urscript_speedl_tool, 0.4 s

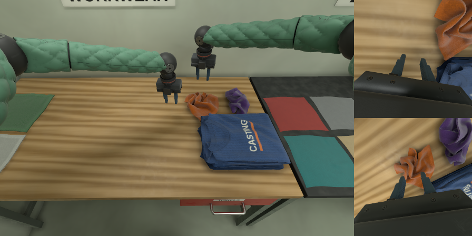R 134 537 751, 8 100 0, 96 -7 -28, 40. L -29 595 637, 8 100 -1, 98 -7 -19, 39. Base. Head 0 48. Camera 1505, 0 75 66, 100 0 0

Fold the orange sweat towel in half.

speedl(in_tool([0.120, 0.092, 0.059, 0.11, -0.04, 0.16]), a=5) # right
rq_move(162) # right
speedl(in_tool([0.187, 0.080, 0.097, 0.11, -0.02, 0.11]), a=5) # left
rq_move(165) # left
set_base([0.000, 0.000, 0.000])
set_head([0.00, 0.00])
